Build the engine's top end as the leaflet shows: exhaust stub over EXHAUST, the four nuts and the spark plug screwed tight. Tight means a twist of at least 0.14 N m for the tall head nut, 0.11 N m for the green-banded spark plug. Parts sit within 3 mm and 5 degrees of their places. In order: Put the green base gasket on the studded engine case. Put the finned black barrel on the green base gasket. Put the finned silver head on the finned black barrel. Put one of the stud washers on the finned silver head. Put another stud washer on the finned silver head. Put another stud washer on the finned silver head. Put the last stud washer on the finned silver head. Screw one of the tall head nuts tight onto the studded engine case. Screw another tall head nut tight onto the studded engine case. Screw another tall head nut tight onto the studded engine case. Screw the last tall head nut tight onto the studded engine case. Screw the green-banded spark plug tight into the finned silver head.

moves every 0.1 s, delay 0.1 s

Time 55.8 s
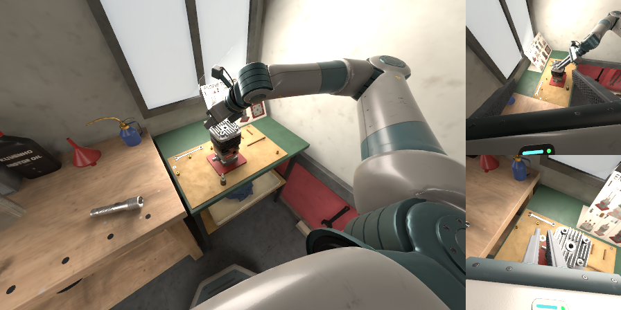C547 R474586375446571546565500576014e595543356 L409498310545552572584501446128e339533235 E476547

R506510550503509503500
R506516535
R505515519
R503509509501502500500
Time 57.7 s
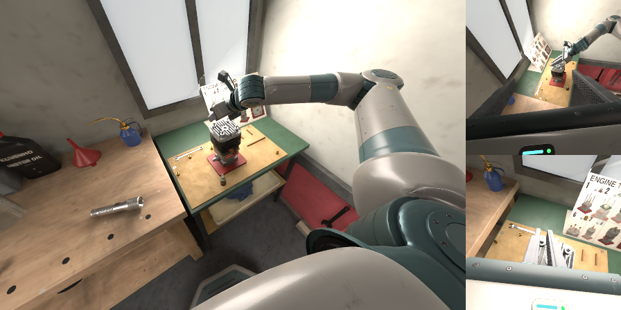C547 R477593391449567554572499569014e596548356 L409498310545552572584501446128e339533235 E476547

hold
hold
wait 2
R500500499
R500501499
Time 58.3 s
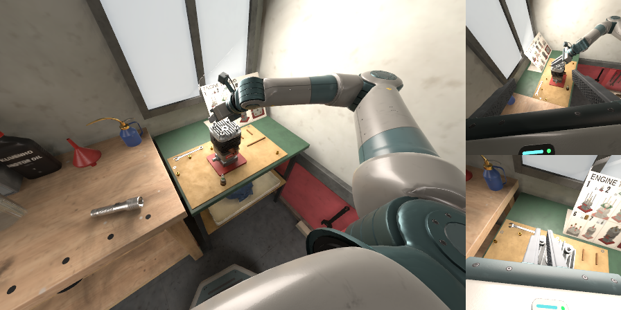C547 R477593391449567554572500569014e596548356 L409498310545552572584501446128e339533235 E476547

R500502499
R500502499
R501503499
R501503499
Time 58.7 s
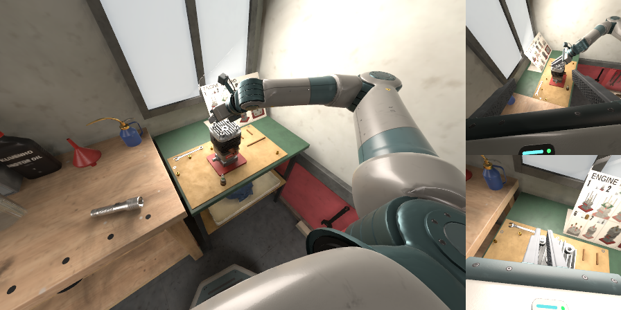C547 R476594391449567554572500569014e596549356 L409498310545552572584501446128e339533235 E476547

R501503499
R501503499
R501504499
R501505499
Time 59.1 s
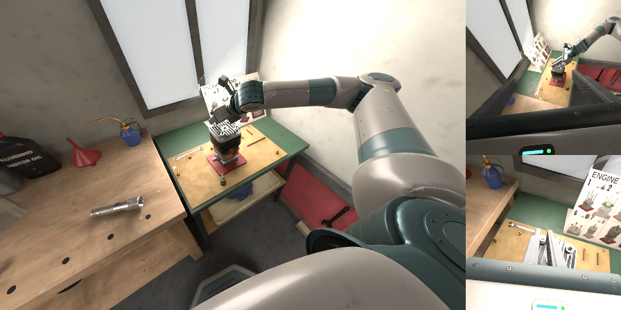C547 R477596391449567554572500569014e596550356 L409498310545552572584501446128e339533235 E476547

R500505499
R500505498
hold
R501502499
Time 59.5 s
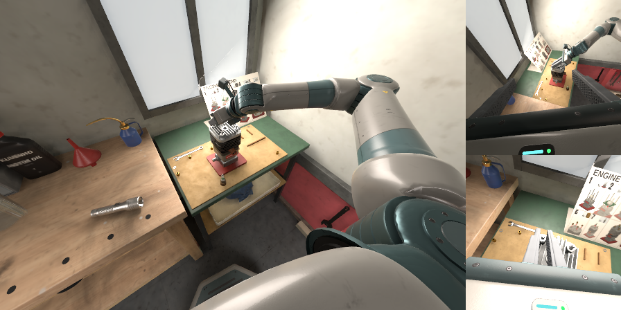C547 R476598391449567554572500569014e596551356 L409498310545552572584501446128e339533235 E476547

R501500499
R501499499
hold
hold
R501499499500500501509
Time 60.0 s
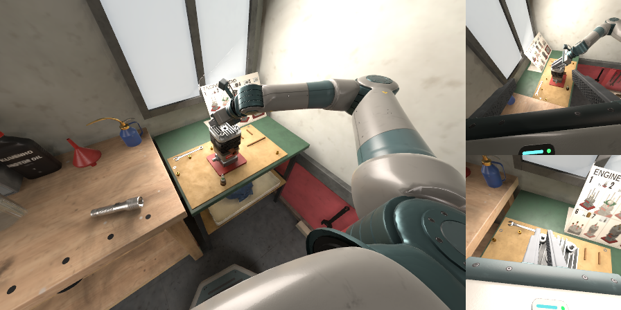C547 R476598391449567554572500569014e596551356 L409498310545552572584501446128e339533235 E476547

hold
R501499499
hold
R501492497
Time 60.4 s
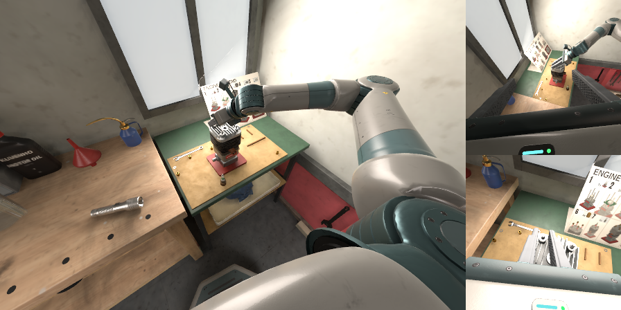C547 R477598391448567554572500569023e596551356 L409498310545552572584501446128e339533235 E476547

R501480494e500486500
R494471484500498500500
R482471471501496500500
R467479459501494501500
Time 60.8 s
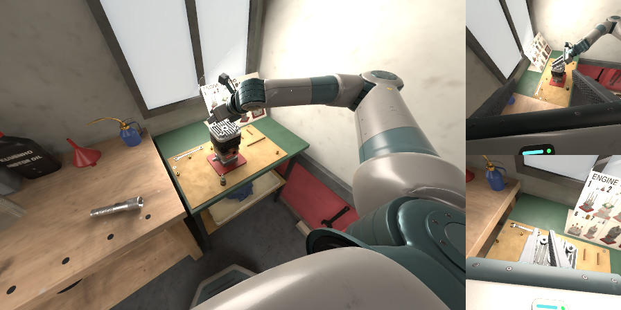C547 R476592388448567553571500570023e596548356 L409498310545552572584501446128e339533235 E476547

R458489454501493501500e460496516
R452504457501492502500e453503516
R451521465502492502500
R454538475502492502500
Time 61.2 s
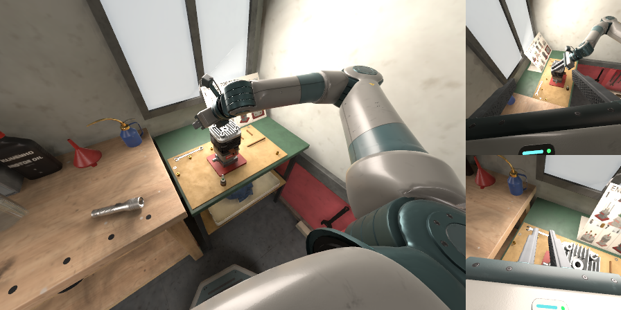C547 R460591374442565549565500576023e582547361 L409499310545552572584501447128e339533235 E476547

R458548485501491502500
R463555493501491503500e474541504
R467558497501492503500
R469560501502492503500
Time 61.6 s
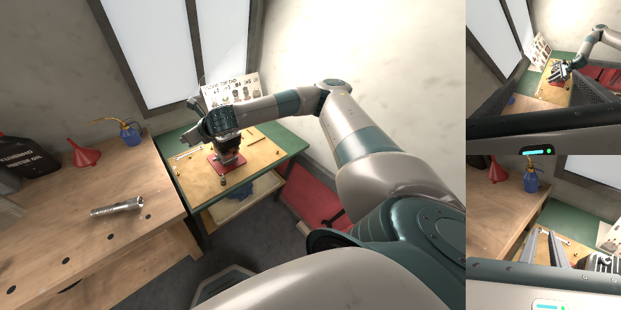C547 R447607370437563545558500582023e571559363 L409498310545552572584501446128e339532235 E476547

R470561502502492502500e481544497
R471563504501493502500e481544495
R472563505501493502500e481541494
R472561505501493502500e479542492
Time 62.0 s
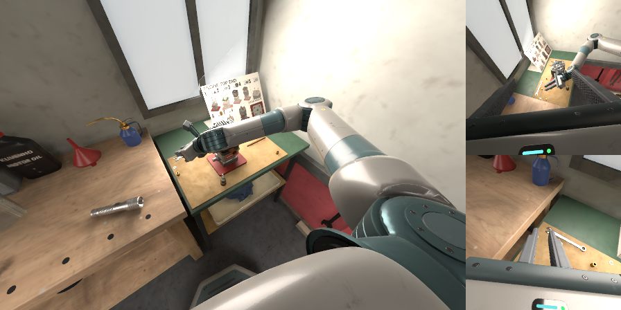C547 R437628372432561540551500586023e565574362 L409498310545552572584501447128e339533235 E476547

R473559506501494502500e479538492
R474553507501495502500e478536491
R476546508501496502500e478530492
R482534507e481521494
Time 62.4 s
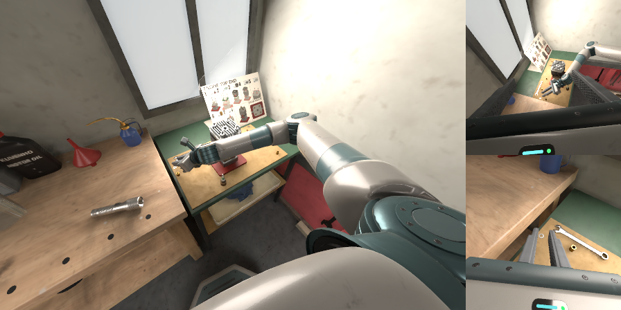C547 R427646374428560536545501589023e558585360 L409498310545552572584501447128e339533235 E476547

R490520504e488513496
hold
hold
hold
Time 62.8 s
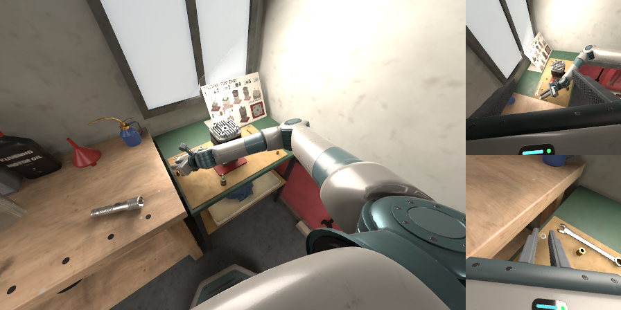C547 R425651375428559535544501590023e555588359 L409498310545552572584501446128e340533235 E476547

hold
hold
R501499500
R501499501
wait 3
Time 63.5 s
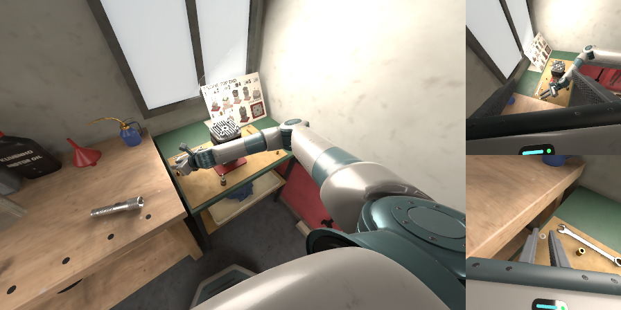C547 R425651375428559535544501590023e555588359 L409498310545552572584501446128e340533235 E476547

R500500500
R499501500
R498502501
R498502501
R497503501501500500500
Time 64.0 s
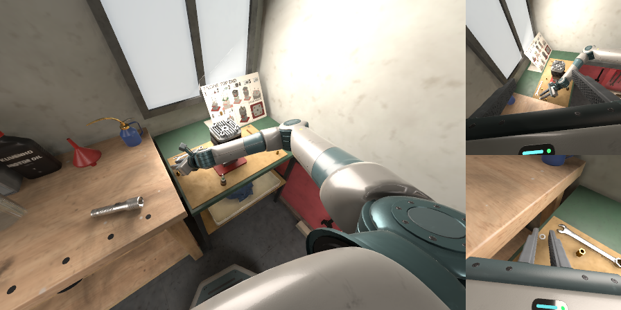C547 R424652376428559535544501590023e554589359 L409498310545552572584501446128e340533235 E476547

R497503501
R497504502
R497504502
R498504501
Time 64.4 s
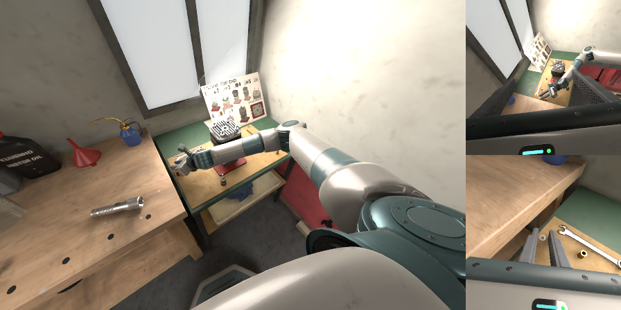C547 R423653376428559536544500590023e553590358 L409498310545552572584501446128e340533235 E476547

R499503500
R500502500
R501502500
R501503500
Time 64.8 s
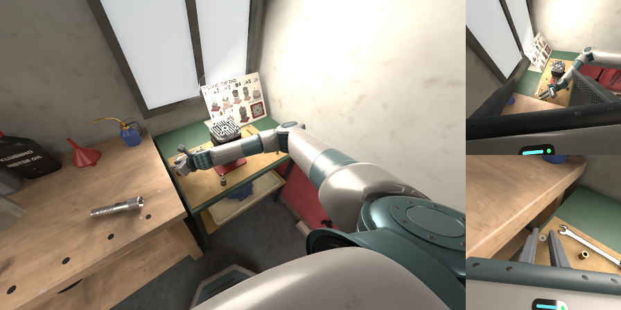C547 R422654377428559536544500590023e552591358 L409498310545552572584501446128e339533235 E476547

R501499500
hold
hold
hold
hold
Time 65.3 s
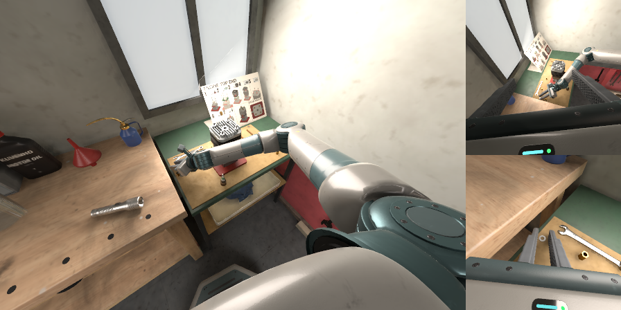C547 R422654377428559536544500590023e552591358 L409498310545552572584501446128e340533235 E476547

hold
R501499499500500500489
hold
hold
hold
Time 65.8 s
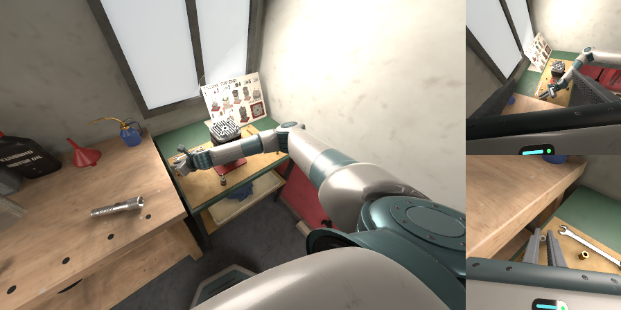C547 R422654377428559536544500590015e552591358 L409498310545552572584501446128e340533235 E476547

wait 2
R503485499
R505469498
R511451495500502500500e509471510
R517441490500503500500e513465511
R523436487500504500500e517461511
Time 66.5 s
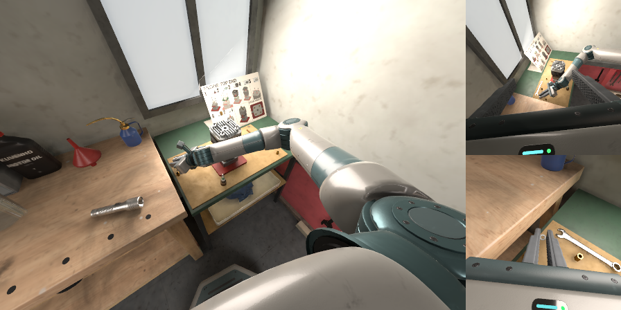C547 R424645376428559537545500589014e555584360 L409498310545552572584501446128e340533235 E476547

R527434485500505500500
R529434485500505500500
R531434486500505500500e520461506
R535435488500505500500e524458505
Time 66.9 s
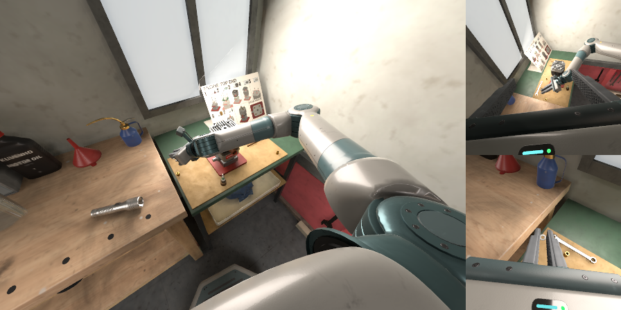C547 R432623371430559541550500587014e562572363 L409498310545552572584501446128e339533235 E476547

R540438492499506500500
R548443497499506499500
R553448502500506500500
R559456508500506500500e552470489
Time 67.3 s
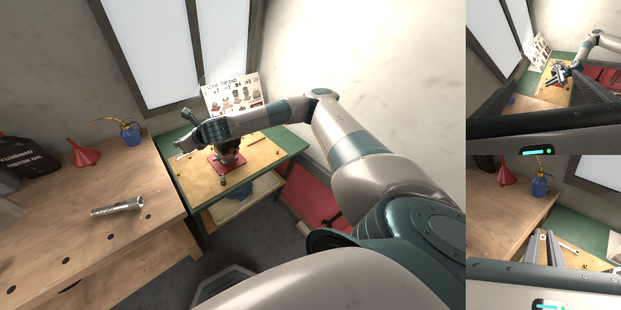C547 R445604369433559545556500583014e574559363 L409498310545552572584501446128e340533235 E476547

R564464513500506500500e560472484
R567472518500506500500e564477478
R569478522500506500500e567484474
R569482524500506500500e568489467
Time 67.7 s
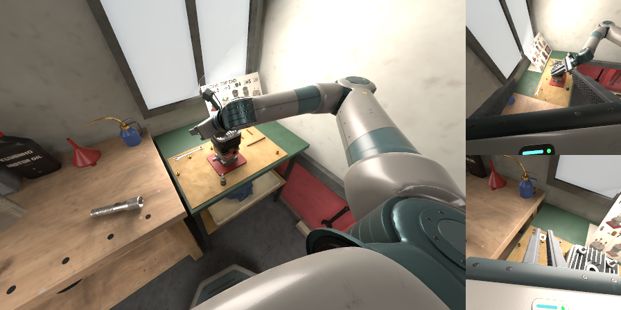C547 R465592374436559549561500579014e594551357 L409498310545552572584501446128e339533235 E476547

R569485526500506500500e566491464
R569487525500505500500e563492461 Le500500499
R566490524500505500500
R554500520500504500500
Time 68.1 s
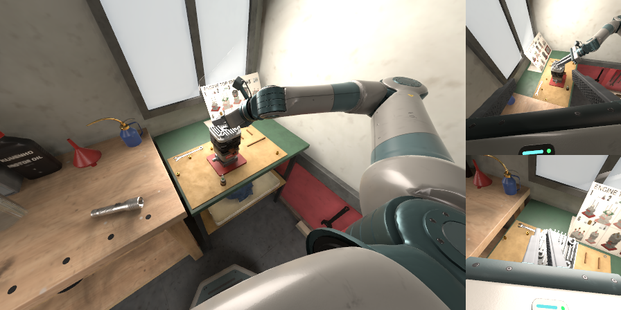C547 R484589381439559553565500576014e611550348 L409498310545552572584501446128e339533235 E476547

R539509514500503500500
R523512508
hold
R504502501500501499500
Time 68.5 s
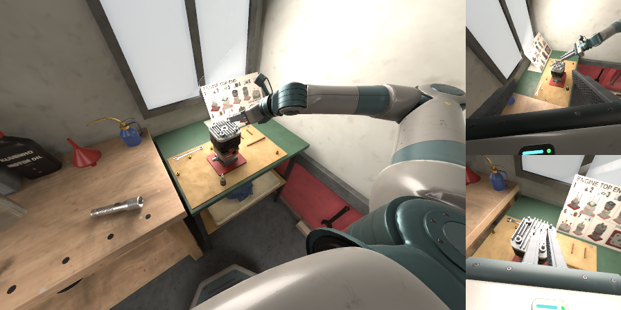C547 R499590387441559555568500573014e624550337 L409498310545552572584501446128e339532235 E476547

R501500499
hold
hold
hold
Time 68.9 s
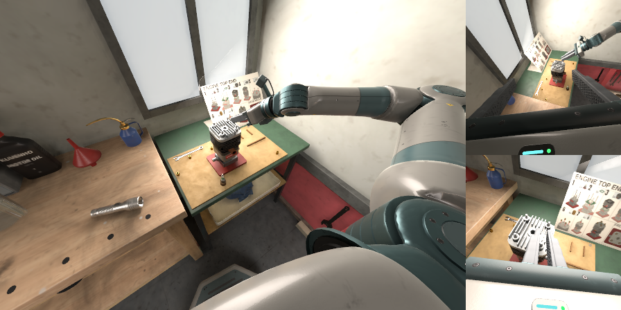C547 R500591387442559555569500573014e623550338 L409498310545552572584501446128e339532235 E476547

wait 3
R500499498
hold
hold
R500499499
hold
hold
R501503498
R502506496
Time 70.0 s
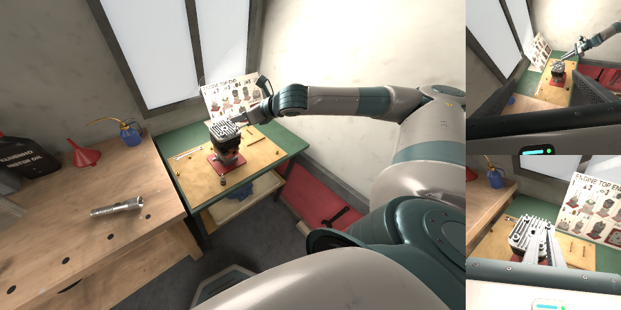C547 R500591387442559555569499573014e623550338 L409498310545552572584501446128e339532234 E476547

R503507496
R502506497
R501504498
hold
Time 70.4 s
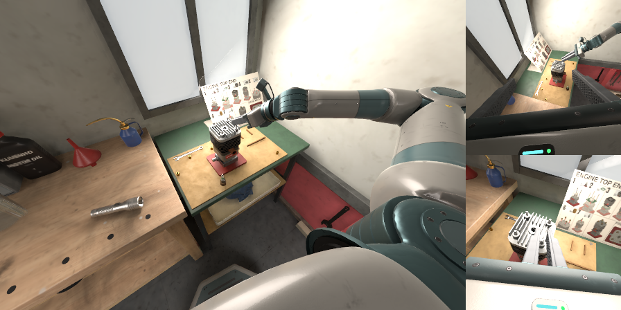C547 R500593386442559556569499573014e624551337 L409498310545552572584501446128e339532234 E476547

hold
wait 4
R501500500500500501500
R501501500
R501502500
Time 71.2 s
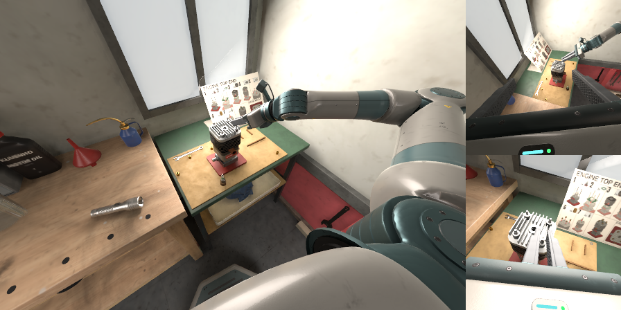C547 R500594386442559555569500573014e624552337 L409498310545552572584501446128e339532234 E476547

R500503499
R500503499
R500503498
R500504499
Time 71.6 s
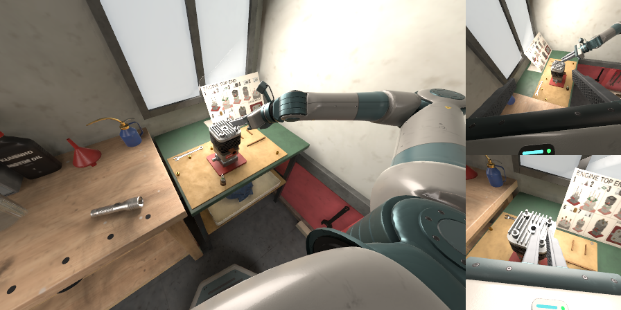C547 R500595387441559555569500573014e624552337 L409498310545552572584501446128e339532235 E476547

R500505499
R500506499
R500506499
R501506499
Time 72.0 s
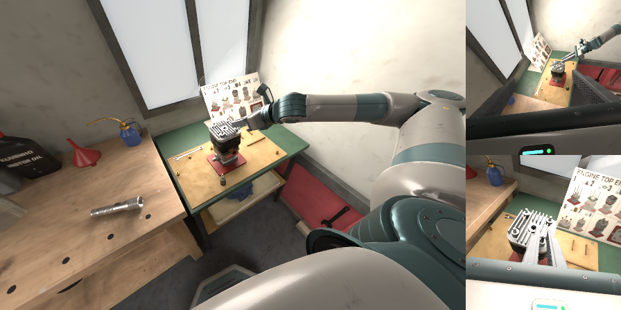C547 R500596387441559556569500573015e624553337 L409498310545552572584501446128e339533235 E476547

R501505499
hold
hold
hold
